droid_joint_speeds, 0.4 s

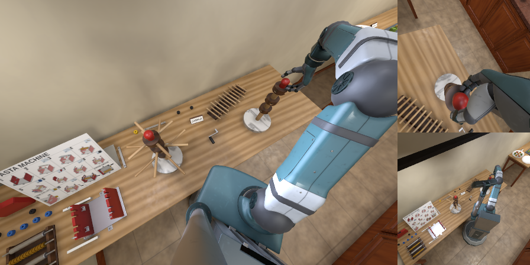R joints -1 34 76 70 108, 652 42 1232, 18 58 -80, -23 -76 -60, 48, tips 15 15 124, 24 78 125, 6 78 125. Torso joints 807. Base. Camera -5 200 1737, 38 19 -90, 45 -89 0

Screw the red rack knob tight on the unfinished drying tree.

[0.00, 0.00, 0.01, 0.00, 0.03, 0.49, 0.000, 0.000, 0.000, 0.000, 0.000, 0.000, 0.000, 0.000, 0.000, 0.000, 0.000, 0.000, 0.000]
